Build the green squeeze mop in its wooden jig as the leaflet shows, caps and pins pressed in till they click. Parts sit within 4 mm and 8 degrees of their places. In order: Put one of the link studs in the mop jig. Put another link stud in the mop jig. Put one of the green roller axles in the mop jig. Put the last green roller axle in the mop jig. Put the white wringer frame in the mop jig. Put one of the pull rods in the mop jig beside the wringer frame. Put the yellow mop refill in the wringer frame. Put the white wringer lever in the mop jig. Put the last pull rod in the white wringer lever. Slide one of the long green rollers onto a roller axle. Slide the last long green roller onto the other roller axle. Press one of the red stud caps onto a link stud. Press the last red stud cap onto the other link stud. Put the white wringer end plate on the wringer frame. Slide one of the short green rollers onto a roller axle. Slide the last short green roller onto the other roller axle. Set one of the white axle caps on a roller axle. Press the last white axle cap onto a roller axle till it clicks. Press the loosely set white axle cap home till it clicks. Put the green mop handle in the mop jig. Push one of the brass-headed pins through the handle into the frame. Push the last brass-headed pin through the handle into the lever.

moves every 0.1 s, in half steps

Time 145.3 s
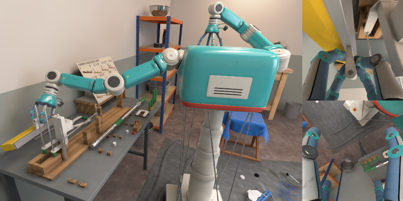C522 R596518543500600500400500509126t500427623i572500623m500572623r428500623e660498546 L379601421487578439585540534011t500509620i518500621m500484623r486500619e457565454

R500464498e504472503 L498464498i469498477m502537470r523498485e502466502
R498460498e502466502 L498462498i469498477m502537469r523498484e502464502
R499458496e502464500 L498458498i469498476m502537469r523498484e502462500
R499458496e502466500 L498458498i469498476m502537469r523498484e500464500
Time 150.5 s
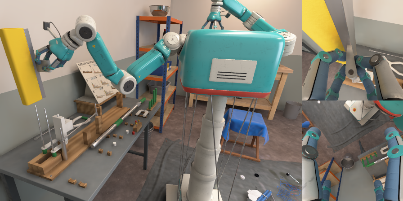C522 R596502543500600500400500509126t500427623i572500623m500572623r428500623e660481546 L403535410423563504460446574011t500509621i518500621m500484622r486500620e470559443

Lt501482489i467497473m503538465r520496489
Lt501482489i467497473m503538465r520496489
L500506498496500501500t501482489i467497473m503538465r520496489
L502520502489496502500t501482488i467497473m503538465r520496489e524532504
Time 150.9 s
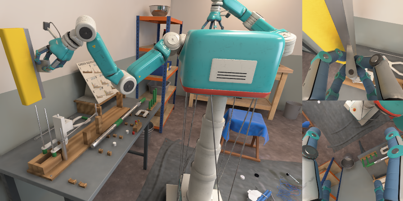C522 R596502543500600500400500509126t500427623i572500623m500572623r428500623e660481546 L403536410422563503460447575011t500509621i518500621m500484622r486500620e470559444

L502538502487496502500t501482488i467497473m503538465r520496489e541544497
L500552500t501482489i467497473m503538465r520496489e550546493
L498568500t501482489i467497473m503538465r519496489e561548489
L498584498t501482489i467497473m503538465r519496489e572550487
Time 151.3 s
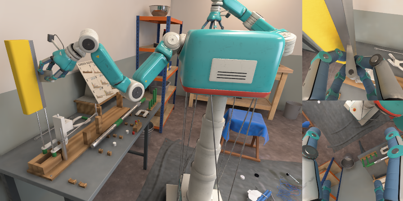C522 R596502543500600500400500509126t500427623i572500623m500572623r428500623e660481546 L403548411422563498459451577011t500509621i518500621m500484622r486500620e481569441

L498594498t501482489i467497473m503538465r519496489e577548492
L500600498t501482489i467497473m503538465r519496489e563546512
L500600498t501482489i467497473m503538465r519496489e545544531
L498598498t501482488i467497472m503538464r519496489
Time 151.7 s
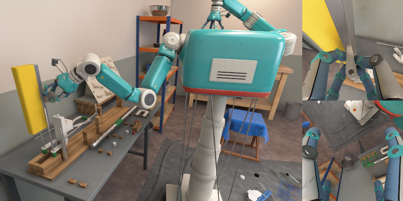C522 R596502543500600500400500509126t500427623i572500623m500572623r428500623e660481546 L403570411422563498459451577011t500509621i518500621m500484622r486500620e495578442

L498588498t501482488i467497472m503538464r519496489
L500574498t501483488i467497472m503538464r519496489
L500558498t501483488i467497472m503538464r519496489
L500544498t501483488i467497472m503538464r519496489
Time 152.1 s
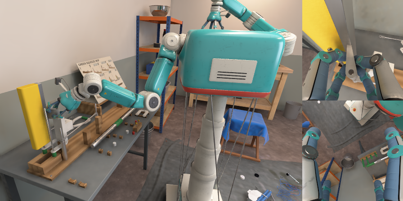C522 R596502543500600500400500509126t500427623i572500623m500572623r428500623e660481546 L403587411422562499459451577011t500509621i518500621m500485622r486500620e500583447

L498528498t501483489i467497472m503538464r519496489
L499510496t501483489i467497472m503538464r519496489
Lt501483489i467497472m503538464r519496489
Lt501483489i467497472m503538464r519496489
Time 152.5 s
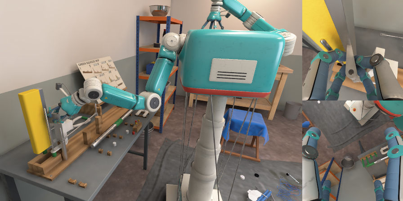C522 R596502543500600500400500509126t500427623i572500623m500572623r428500623e660481546 L403591411422562499460451577011t500509621i518500621m500485622r486500620e500584448

Lt501483489i467497472m503538464r519496489
L500500498t501483489i467497472m503538464r519496489
L500506498t501483489i467497472m503538464r519496489
L501510496t501483490i467497472m503538464r519496490
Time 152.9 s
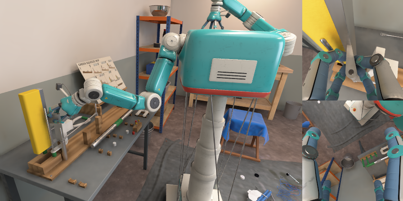C522 R596502543500600500400500509126t500427623i572500623m500572623r428500623e660481546 L403591411422563499459451577011t500509621i518500621m500485622r486500620e501584448

L499510496t501483490i466497472m503538464r519496490
L499510496500498502500t501483490i466497472m503538464r519496490
L500510498t501483489i466497472m503538464r519496490
L500510498t501483489i467497472m503538464r519496490
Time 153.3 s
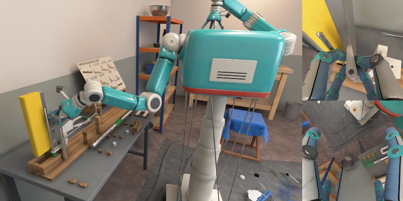C522 R596502543500600500400500509126t500427623i572500623m500572623r428500623e660481546 L403594411422562498459451577011t500509621i518500621m500485622r486500620e501584449

L501510496t501483489i466497472m503538464r519496490
L501510496t501483489i466497471m503538464r519496489
L500510498t501483489i466497471m503538464r519496489
L498510498t501483490i466497472m503538464r519495490
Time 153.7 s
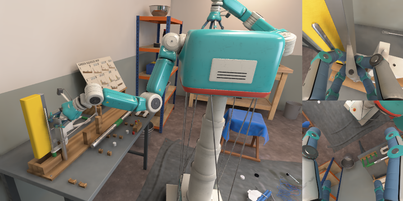C522 R596502543500600500400500509126t500427623i572500623m500572623r428500623e660481546 L404596410422562498459451577011t500509621i518500621m500485622r486500620e502585449

L498510498t501483490i466497472m503538464r518495490
L500508498t501483490i466497472m503538464r518495490
L500510498t501483489i466497471m503538464r518495490
L499510496t502483489i466497471m503538464r518495490
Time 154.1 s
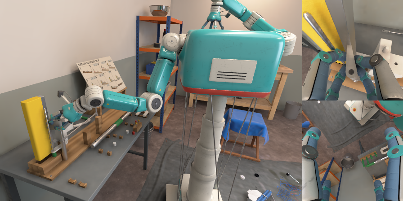C522 R596502543500600500400500509126t500427623i572500623m500572623r428500623e660481546 L404599410422562498459451577011t500509621i518500621m500485622r486500620e502585450

L498510498t502483489i466497471m504538464r518495490
L500508498t502483489i466497471m504538464r518495490
L500506498t502483489i466497471m504538464r518495490
Lt502483489i466497471m504538464r518495490
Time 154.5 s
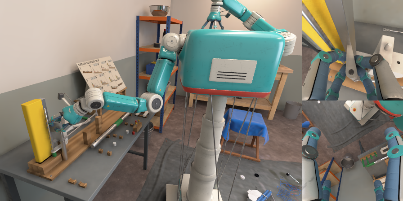C522 R596502543500600500400500509126t500427623i572500623m500572623r428500623e660481546 L404601410422562498459451577011t500509621i518500621m500485622r486500620e503586450

Lt502483489i466497471m504538463r518495490
Lt502483489i466497471m504538463r518495490
Lt502483489i466497471m504538463r518495490
L498500498t502483489i466497471m504538463r518495490
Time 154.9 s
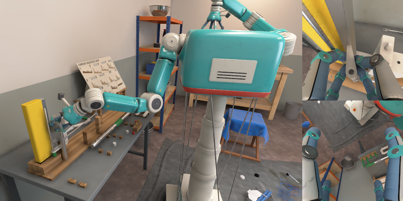C522 R596502543500600500400500509126t500427623i572500623m500572623r428500623e660481546 L404601410422562498459451577011t500509621i518500621m500485622r486500620e503586450

L498502498t502483489i466497471m504538463r518495490
L498502498498502500500t502483489i466497471m504538463r518495490
Lt502483489i466497471m504538463r518495490
L500502498t502483489i466497471m504538463r518495490
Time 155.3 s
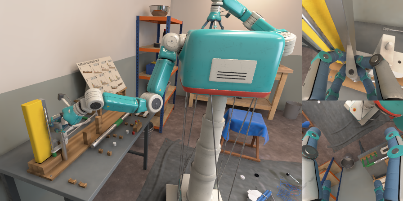C522 R596502543500600500400500509126t500427623i572500623m500572623r428500623e660481546 L403602410422562498460452578011t500509621i518500621m500485622r486500620e503586450

Lt502483489i466497471m504538463r518495490
L498504498t502483489i466497471m504538463r518495490
L499508496t502483490i466497471m504538464r518495491
L500510498t502483490i466497471m504538464r518495491
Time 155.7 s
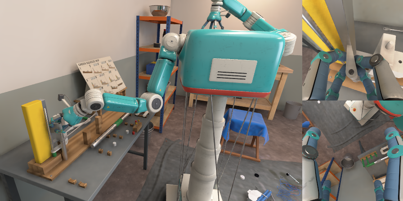C522 R597502543500600500400500509126t500427623i572500623m500572623r428500623e660481546 L403602410421562498460451578011t500509621i518500621m500485622r486500620e503586450

L498498498t502483490i466497471m504538464r518495491
Lt502483489i466497471m504538463r518495490
Lt502483489i466497471m504538463r518495490
Lt502483489i466497471m504538463r518495490
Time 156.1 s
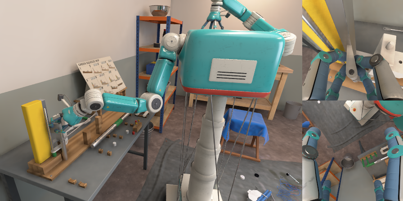C522 R596502543500600500400500509126t500427623i572500623m500572623r428500623e660481546 L403602410422562498460452578011t500509621i518500621m500485622r485500621e503586450

Lt502483489i466497471m504538463r518495490
Lt502483489i466497470m504538463r518495490
L500498498t502483489i466497470m504538463r518495490
L502494498t502483489i466497470m504538463r518495490
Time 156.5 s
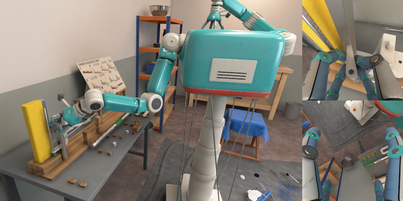C522 R596502543500600500400500509126t500427623i572500623m500572623r428500623e660481546 L403602410422562498460452578011t500509621i518500621m500485622r485500620e503586450

L502492498500498500500t502483489i466497470m504538463r518495490
L503494496t502484489i466497470m504538463r518495490
Lt502484489i466497470m504538463r518495490
Lt502484490i466497471m504538463r518495490
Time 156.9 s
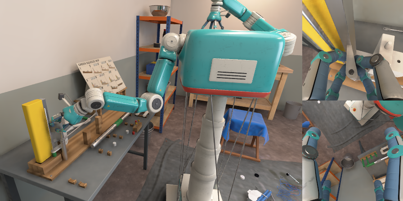C522 R596502543500600500400500509126t500427623i572500623m500572623r428500623e660481546 L404601410422562498459452577011t500509621i518500621m500485622r485500620e503586450

Lt502484490i466497471m504538463r518495490
L498496498t502484490i466497470m504538463r518495490
L498496498500502500500t502484490i466497470m504538463r518495490
L498494498500504502500t502484490i466497470m504538463r518495490
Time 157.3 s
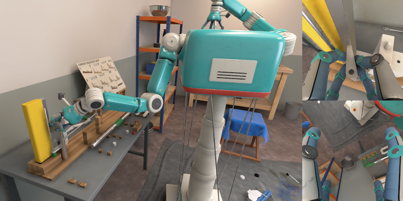C522 R596502543500600500400500509126t500427623i572500623m500572623r428500623e660481546 L404601410422563498459452578011t500510621i518500621m500485622r485500620e503586450

Lt502484490i466497470m504538463r518495490
L500498498t502484490i466497470m504538463r518495490
Lt502484490i466497470m504538463r518495490
Lt502484490i466497470m504538463r518495490
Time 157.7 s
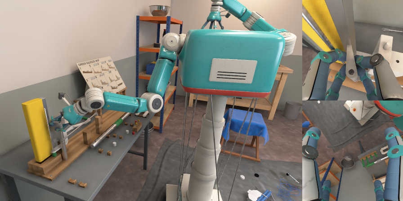C522 R596502543500600500400500509126t500427623i572500623m500572623r428500623e660481546 L404601411422562499461451578011t500510621i518500621m500485622r485500620e503586450

Lt502484490i466497470m504538463r517495490
Lt502484490i466497470m504538463r517495490
L498498498502500500500t502484491i466497471m504538463r517495491
L498498498502500498500t502484491i466497471m504538463r517495491
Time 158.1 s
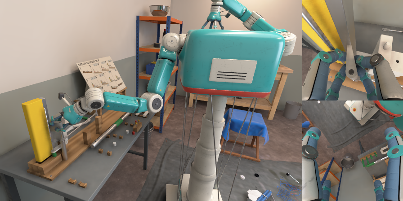C522 R596502543500600500400500509126t500427623i572500623m500572623r428500623e660481546 L404601411422562499461451578011t500510621i518500621m500485622r485500620e503585450

Lt502484490i466497470m504538463r517495491
L498500498t502484490i466497471m504538463r517495491
L498502498t502484490i466497471m504538463r517495491
L498504498t502484490i466497470m504538463r517495491
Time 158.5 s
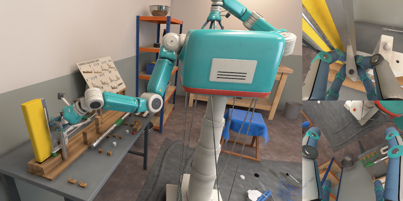C522 R596502543500600500400500509126t500427623i572500623m500572623r428500623e660481546 L404601411422563500460451577011t500510621i518500621m500485622r485500620e503585449

L500506498t502484490i466497470m504538463r517495491
L500506498t502484490i466497470m504538463r517495491
L500508498t502484490i466497470m504538463r517495491
L498510498t502484490i466497470m504538463r517495491
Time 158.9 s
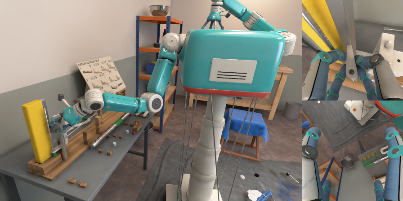C522 R596502543500600500400500509126t500427623i572500623m500572623r428500623e660481546 L404602411422562500460451578011t500510621i518500621m500485622r485500620e503585450

L500514498t502484490i466497471m504538463r517495491
L498500498500500500500t502484490i466497471m504538463r517495491
L498498498t502484490i466497471m504538463r517495491
Lt502484490i466497471m504538463r517495491
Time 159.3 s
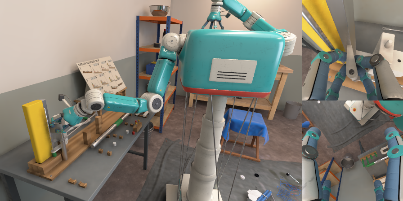C522 R596502543500600500400500509126t500427623i572500623m500572623r428500623e660481546 L404602411422562499460451578011t500510621i517500621m500485622r485500620e503586450

Lt502484490i466497471m504538463r517495491
Lt502484490i467496471m504538463r517495491
Lt502484490i467496471m504538463r517495491
Lt502484490i467496471m504538463r517495491
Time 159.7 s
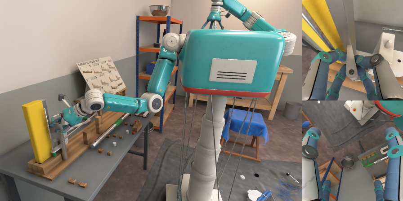C522 R596502543500600500400500509126t500427623i572500623m500572623r428500623e660481546 L404602411422562499460451578011t500510621i517500621m500485622r485500620e503586450

L500490498500500498500t502484490i467497471m504538463r517495491
L500484498t502484490i467497471m504538463r517495491
L498486498t502484490i466497471m504538463r517495491
L498494498t502484490i466497471m504538463r517495491
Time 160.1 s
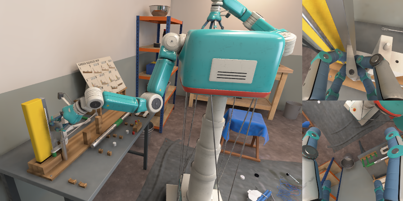C522 R596502543500600500400500509126t500427623i572500623m500572623r428500623e660481546 L404600411422563499460451577011t500510621i517500621m500485622r485500620e503585449

Lt502484490i466497471m504538463r517495491
Lt502484490i467497471m504538463r517495491
L500498498500500502500t502484490i467497471m504538463r517495491
L500502498t502484490i467497471m504538463r517495491
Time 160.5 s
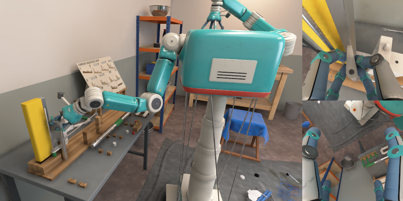C522 R596502543500600500400500509126t500427623i572500623m500572623r428500623e660481546 L404600411422563499460451577011t500510621i517500621m500485622r485500620e503585449

L500504498499498504500t502484490i466497471m504538463r517495491
L500504498t502484490i466497471m504538463r517495491
L499502496t502484490i467497471m504538463r517495491
L499502496t502484490i467497471m504538463r517495491
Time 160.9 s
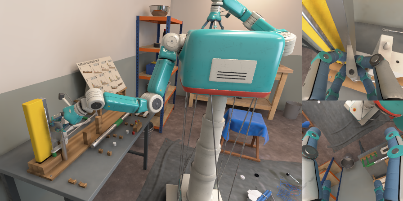C522 R596502543500600500400500509126t500427623i572500623m500572623r428500623e660481546 L404601411421561499460451577011t500510621i517500621m500485622r485500620e503586450

L499502496t502484490i467497471m504538463r517495491
L500506498t502484490i466497471m504538463r517495491
L500508498t502484490i466497471m504538463r517495491
L500510498t502484490i467497471m504538463r517495491
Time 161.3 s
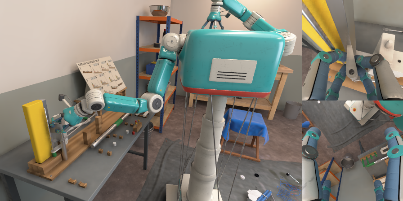C522 R596502543500600500400500509126t500427623i572500623m500572623r428500623e660481546 L404602411421561499460451577011t500510621i517500621m500485622r485500620e504586450

L500512498t502484490i466497471m504538463r517495491
L498496498t502484490i466497471m504538463r517495491
Lt502484490i466497471m504538463r517495491
Lt502484490i467497471m504538463r517495491
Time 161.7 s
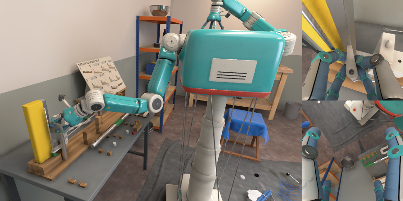C522 R596502543500600500400500509126t500427623i572500623m500572623r428500623e660481546 L404602411421561499460451577011t500510621i517500621m500485622r485500620e504586450

Lt502484490i467497471m504538462r517495491
Lt502484490i467497471m504538462r517495491
Lt502484490i466497471m504538462r517495491
L500496498t502484490i466497471m504538462r517495491
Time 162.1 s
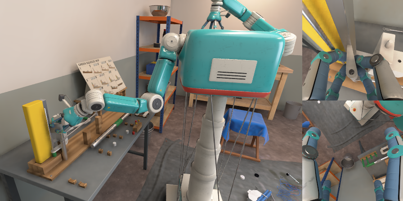C522 R596502543500600500400500509126t500427623i572500623m500572623r428500623e660481546 L404602411421561499460451577011t500510621i517500621m500485622r485500620e504586450

L500490498500500502500t502484490i466497471m504538462r517495491
L498486498500502502500t502484490i467497471m504538462r517495491
L498490498t502484490i467497471m504538462r517495491
Lt502484490i467497471m504538462r517495491
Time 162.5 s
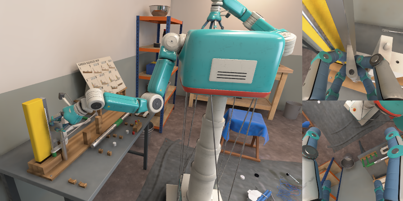C522 R596502543500600500400500509126t500427623i572500623m500572623r428500623e660481546 L404600411421561499461450578011t500510621i517500621m500485622r485500620e504586450

Lt502484490i466497471m504538462r517495491
Lt502484490i466497471m504538462r517495491
Lt502484490i467497471m504538462r517495491
L498498498502498500500t502484490i467497471m504538462r517495491
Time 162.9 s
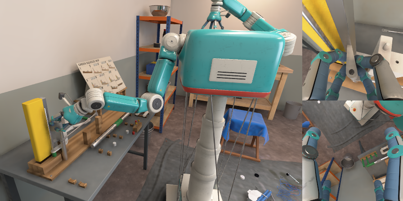C522 R596502543500600500400500509126t500427623i572500623m500572623r428500623e660481546 L404600411421561499461450578011t500510621i517500621m500485622r485500620e504586450

L498498498502498498500t502484490i467497471m504538462r517495491
Lt502484490i467497471m504538462r517495491
Lt502484490i467497471m504538462r517495491
L498502498t502484490i466497471m504538462r517495491
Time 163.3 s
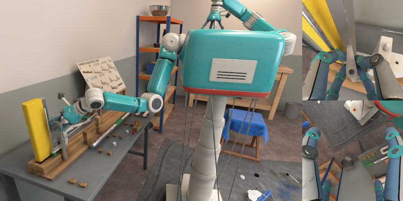C522 R596502543500600500400500509126t500427623i572500623m500572623r428500623e660481546 L404600411421562499460450577011t500510621i517500621m500485622r485500620e503585450

L498504498t502484490i466497471m504538462r517495491
L500506498t502484490i467497471m504538462r517495491
L500508498t502484490i467497471m504538462r517495491
L500510498t502484490i467497471m504538462r517495491
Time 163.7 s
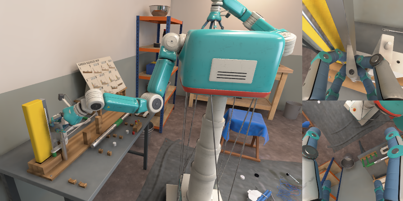C522 R596502543500600500400500509126t500427623i572500623m500572623r428500623e660481546 L404602411421562499460450577011t500510621i517500621m500485622r485500620e503586450

L500510498t502484490i466497471m504538462r517495491
L501510496t502484490i466497471m504538462r517495491
L498498498t502484490i466497471m504538462r517495491
Lt502484490i467497471m504538462r517495491
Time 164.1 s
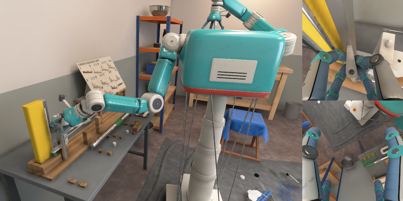C522 R597502543500600500400500509126t500427623i572500623m500572623r428500623e660481546 L404603411421561499460450577011t500510621i517500621m500485622r485500620e504586450

Lt502484490i467497471m504538462r517495491
Lt502484490i466497471m504538462r517495491
Lt502484490i466497471m504538462r517495491
Lt502484490i466497471m504538462r517495491
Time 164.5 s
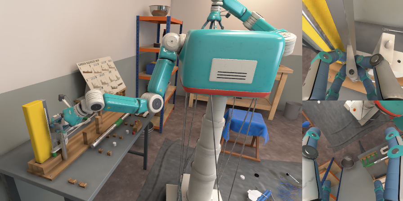C522 R597502543500600500400500509126t500427623i572500623m500572623r428500623e660481546 L404602411421562499460450577011t500510621i517500621m500485622r485500620e503586450

L498496498t502484490i466497471m504538462r517495491
L498488498t502484490i466497471m504538462r517495491
L498482498t502484490i467497471m504538462r517495491
L500486498498500502500t502484490i467497471m504538462r517495491
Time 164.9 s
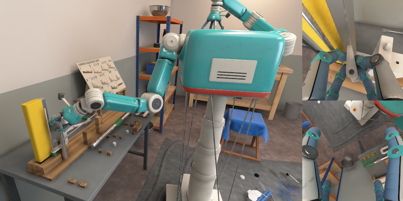C522 R596502543500600500400500509126t500427623i572500623m500572623r428500623e660481546 L404601411421562499460450577011t500510621i517500621m500485622r485500620e503585450

Lt502484490i466497471m504538462r517495491
Lt502484490i466497471m504538462r517495491
Lt502484490i466497471m504538462r517495491
L499498496500500500500t502484490i466497471m504538462r517495491
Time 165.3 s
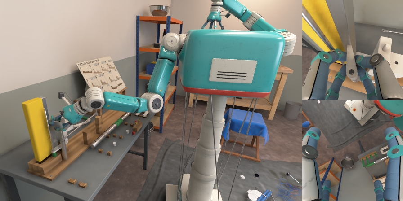C522 R596502543500600500400500509126t500427623i572500623m500572623r428500623e660481546 L404600411421561499460450577011t500510621i517500621m500485622r485500620e503586450

L499500496t502484490i467497471m504538462r517495491
L498502498t502484490i467497471m504538462r517495491
Lt502484490i466497471m504538462r517495491
L500502498t502484490i466497471m504538462r517495491
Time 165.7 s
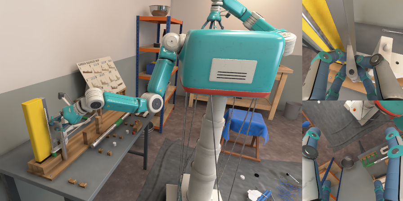C522 R596502543500600500400500509126t500427623i572500623m500572623r428500623e660481546 L404600411421561499460450577011t500510621i517500621m500485622r485500620e503586450

L501502496t502484490i466497471m504538462r517495491
L498504498t502484490i466497471m504538462r517495491
L498506498t502484490i467497471m504538462r517495491
L500508498t502484490i467497471m504538462r517495491
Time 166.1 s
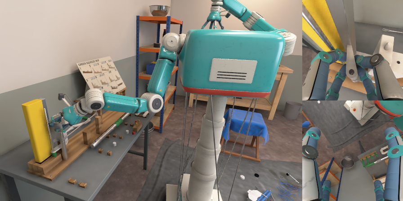C522 R596502543500600500400500509126t500427623i572500623m500572623r428500623e660481546 L404602411421561499460450577011t500510621i517500621m500485622r485500620e503586450

L500510498t502484490i466497471m504538462r517495491
L500510498500500500500t502484490i466497471m504538462r517495491
L498510498t502484490i466497471m504538462r517495491
L498510498t502484490i466497471m504538462r517495491
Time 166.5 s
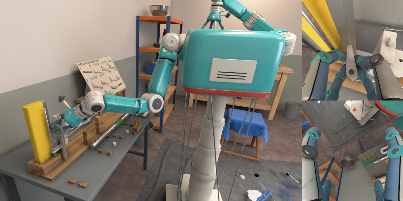C522 R596502543500600500400500509126t500427623i572500623m500572623r428500623e660481546 L404604411421562499460450577011t500510621i517500621m500485622r485500620e504586450

L500508498t502484490i466497471m504538462r517495491
L500510498t502484490i466497471m504538462r517495491
L498510498t502484490i466497471m504538462r517495491
L498510498t502484490i466497471m504538462r517495491
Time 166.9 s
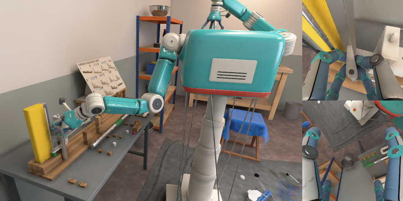C522 R596502543500600500400500509126t500427623i572500623m500572623r428500623e660481546 L404607411421562499460450577011t500510621i517500621m500485622r485500620e504586451

L500508498t502484490i466497471m504538462r517495491
L501510496t502484490i467497471m504538462r517495491
L501510496t502484490i466497471m504538462r517495491
L498510498t502484490i466497471m504538462r517495491
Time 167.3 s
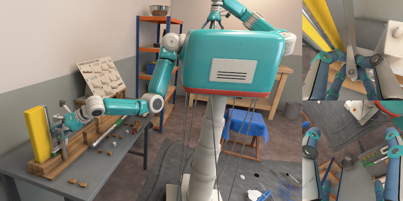C522 R596502543500600500400500509126t500427623i572500623m500572623r428500623e660481546 L404609411421562499460450577011t500510621i517500621m500485622r485500620e504586451

L498510498t502484490i466497471m504538462r517495491
L500508498t502484490i466497471m504538462r517495491
L500504498t502484490i467497471m504538462r517495491
Lt502484490i466497471m504538462r517495491
